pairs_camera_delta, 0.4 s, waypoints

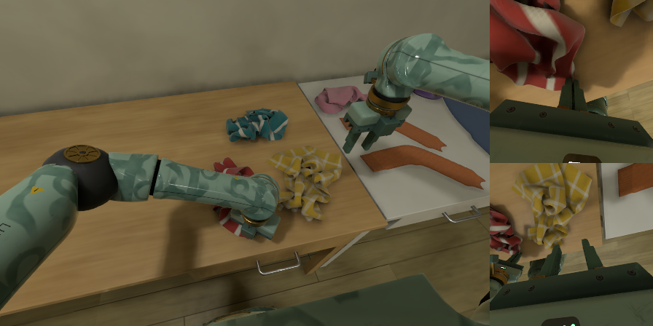R 275 -42 524, 0 61 79, 98 -16 12, 40. L 21 191 593, -4 60 80, 89 39 -25, 2. Base. Head -12 52. Camera 1398, 0 -62 -79

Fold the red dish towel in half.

R: position x=+0 y=+0 z=-1 | L: position x=-5 y=-1 z=+3 grip=+1 | base forward=+0 left=+0 turn_left=+0.0
